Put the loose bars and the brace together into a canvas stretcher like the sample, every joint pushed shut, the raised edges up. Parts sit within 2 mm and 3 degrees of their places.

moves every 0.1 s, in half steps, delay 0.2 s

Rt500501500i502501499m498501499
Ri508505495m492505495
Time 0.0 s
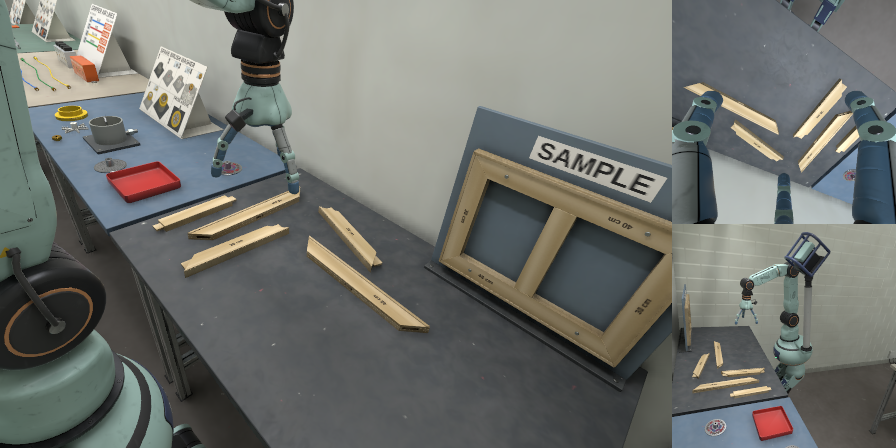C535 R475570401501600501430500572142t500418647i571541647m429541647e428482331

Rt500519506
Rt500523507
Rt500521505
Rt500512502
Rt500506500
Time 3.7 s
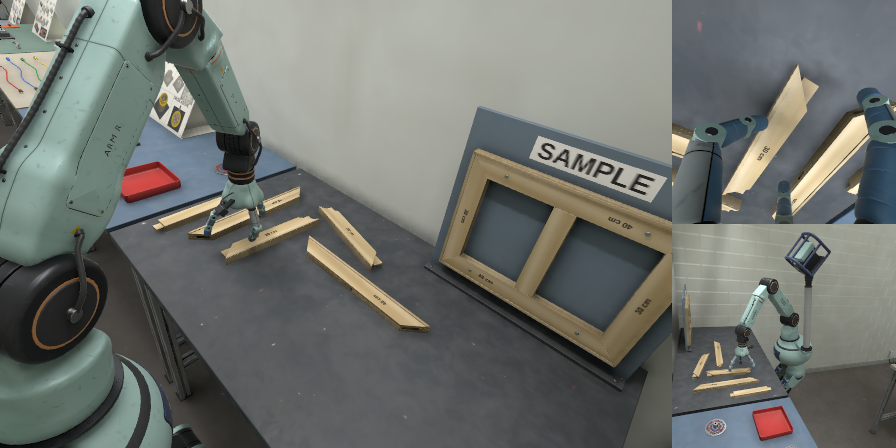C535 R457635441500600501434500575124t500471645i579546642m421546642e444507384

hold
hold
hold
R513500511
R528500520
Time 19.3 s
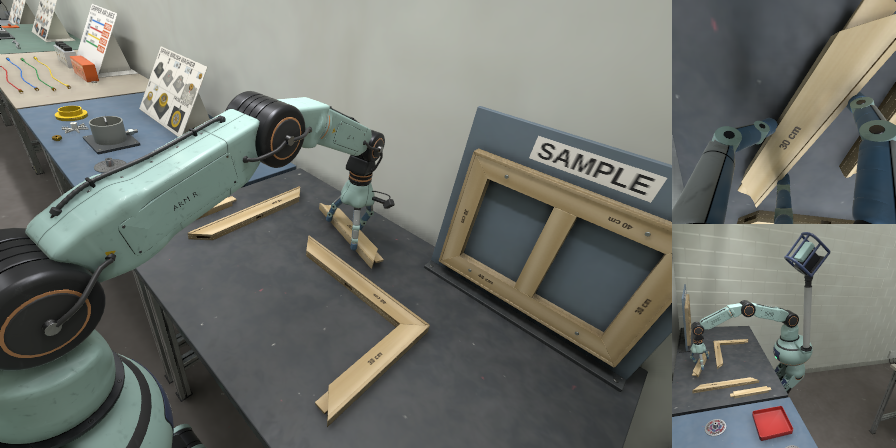C535 R526642461501600501412501453102t500483648i570539647m431539648e475549395

hold
R486484492500508500500
R470468481500518500500
R444466464501534497500
R421478449499548498500
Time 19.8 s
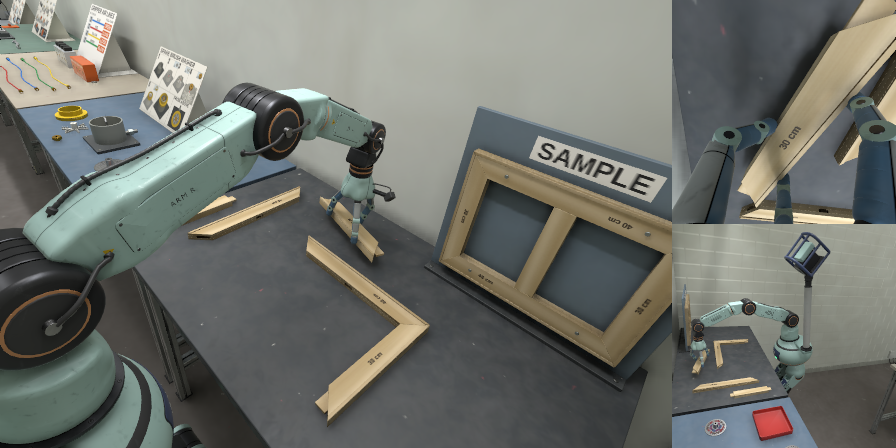C535 R525636460501600501410501455102t500482648i570539647m431539648e474545394

R408488443500556500500
R403496439500558500500
R402498437499558498500
R402498437497560499500
R405500438498560501500
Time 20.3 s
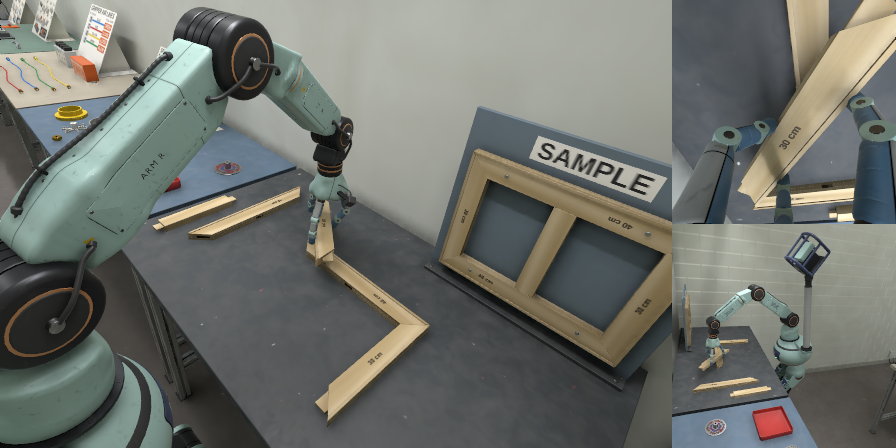C535 R504631447503600502400503498102t500482648i570539647m431539648e463519386

R402500437498560501500
R402502437498560501500
R407510441498558501500
R425536452498548501500
R446560465498534501500
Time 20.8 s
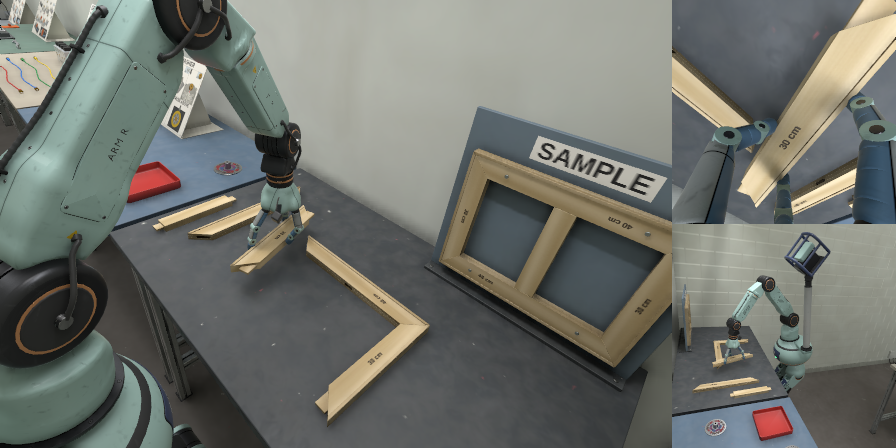C535 R477631430504600500415503553102t500482648i570539647m431539648e451504377

R470562481497520502500
R490546494
R497528499
R500512500
R499504498
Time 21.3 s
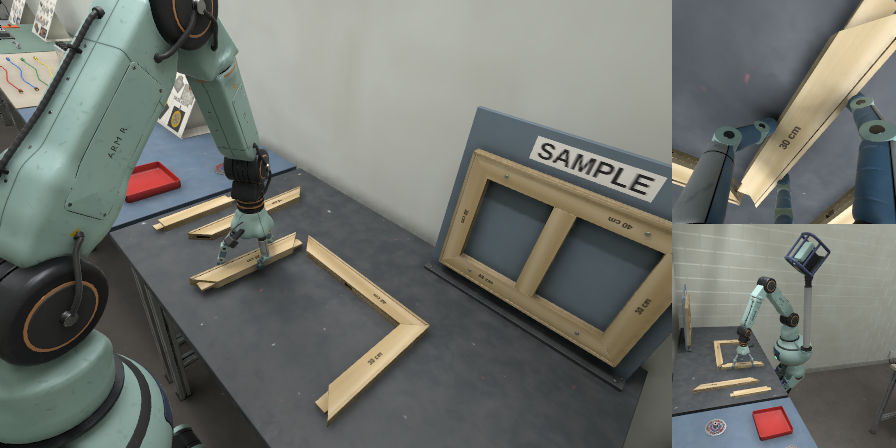C535 R464644422503600498433504574102t500482648i570539647m431539648e449507381

R499502498500500500500
R500502500
hold
hold
R504502500
R511502498
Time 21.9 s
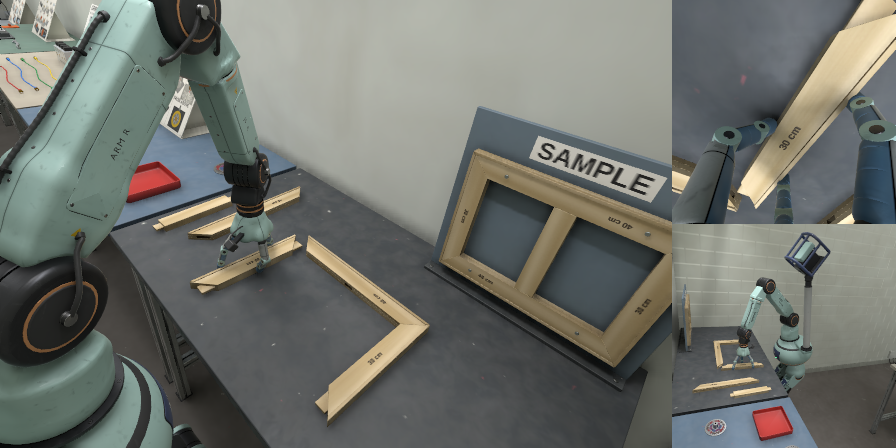C535 R464646422503600498433504574102t500482648i570539647m431539648e449507382

R517502497
R520502495
R521502492
R521502492
R521502492
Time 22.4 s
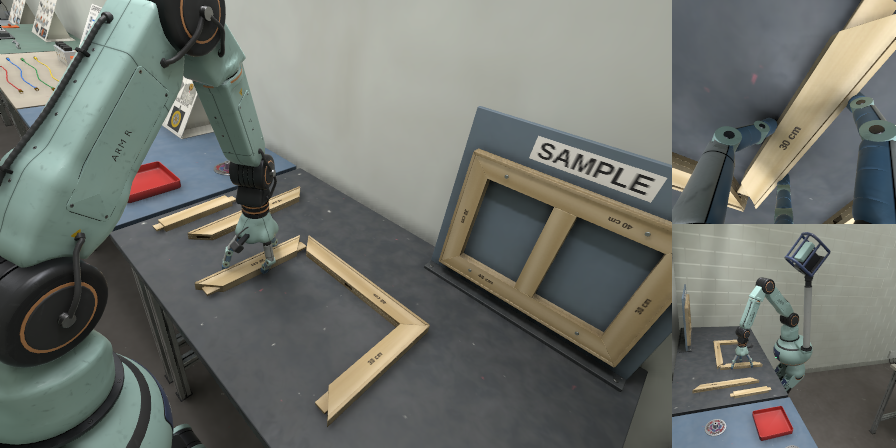C535 R467646421503600498433504574102t500483648i570539647m431539648e450508382

R520502495
R515502502
R512502509
R512502512
R511502510500498500500
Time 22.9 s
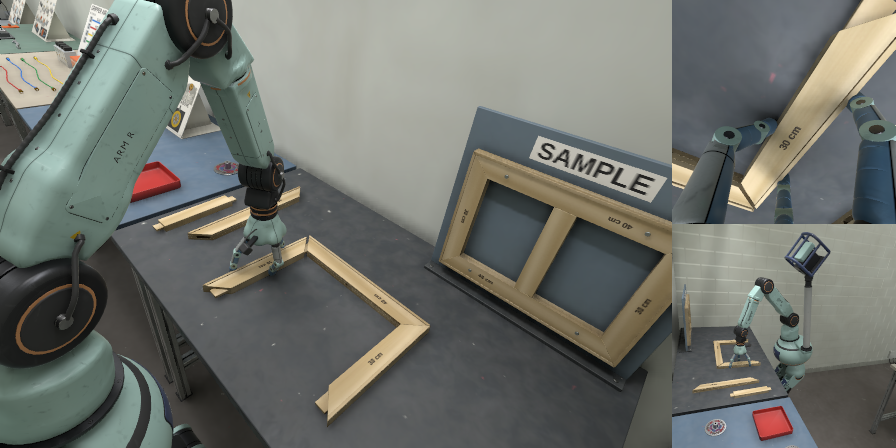C535 R472646420503600498433504574102t500483648i570539647m431539648e453508381

hold
R504502502
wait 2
Rt500496499i505503498m495503498
Ri508505496m492505496
Rt500496499
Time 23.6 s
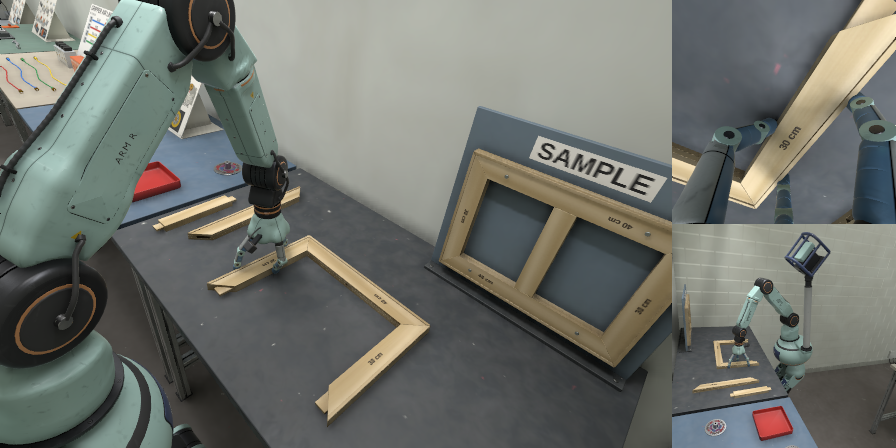C535 R473646422503600498432504574102t500483648i570539647m431539648e453509381

Rt500495499i508504495m492504495
Rt500495499i505503497m495503497
Rt500494500i502502499m498502498
Rt500493500
Rt500496500i499500501
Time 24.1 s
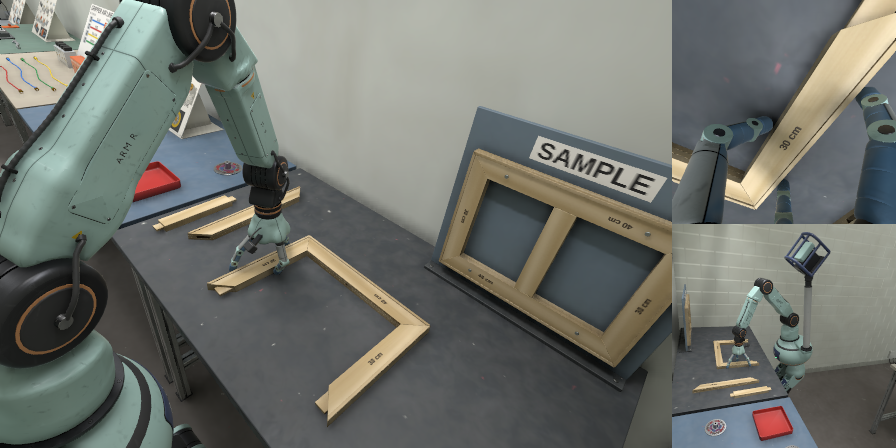C535 R474646422503600498432504573120t500477646i579544642m422545643e453509381

Rt500499499
hold
Rt500502498
hold
R500498500t500500499
R500482500t500499500
R499462503t500499501
R496440512
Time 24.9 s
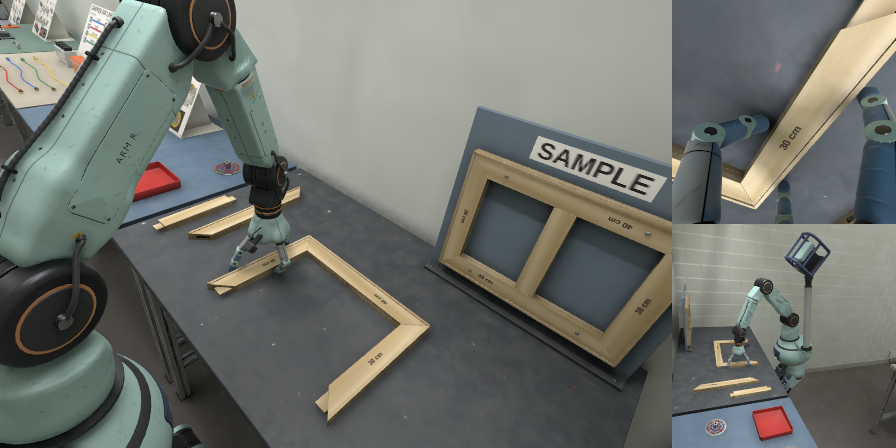C535 R474646422503600498432504573125t500472644i580546642m421546642e453509381

R490432529
R478452560501498502500
R464478589501496502500
R460494608501496502500
R456500614502496503500
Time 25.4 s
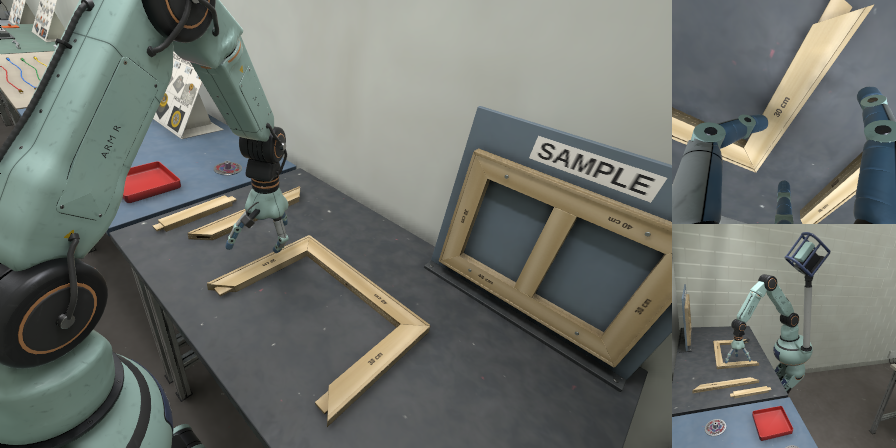C535 R471632429503600499432503573125t500471645i579546642m421546642e448503377

R457502612504496502500
R460502605504494502500
R470508578
R480514549
R492510521
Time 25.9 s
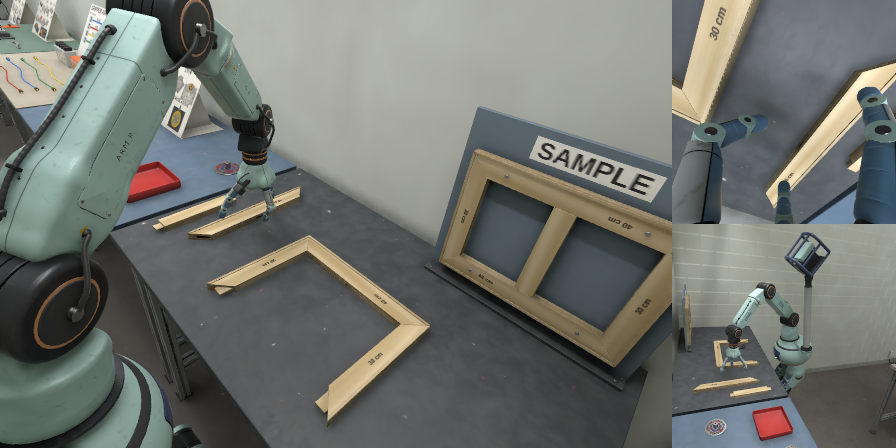C535 R461631456502600500429501571125t500471645i579546642m421546642e444515392

hold
hold
hold
hold
B499502500
